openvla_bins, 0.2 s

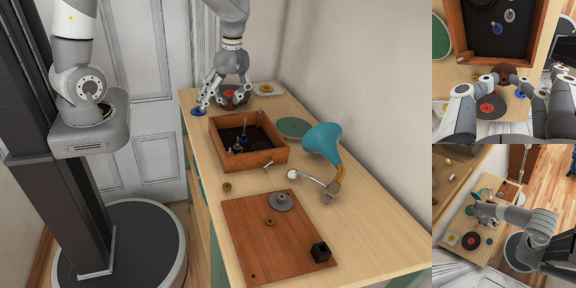R 46 -152 891, -1 78 62, -97 14 -19, 16, tips 0 -21 175, 30 100 175, 0 18 177, -30 98 176. Base. Camera 550, 1 -78 -62

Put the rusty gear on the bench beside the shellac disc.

122 129 163 128 128 128 2 128 128 128 128 128 128 128 128 128 128 128 128 128 128 128
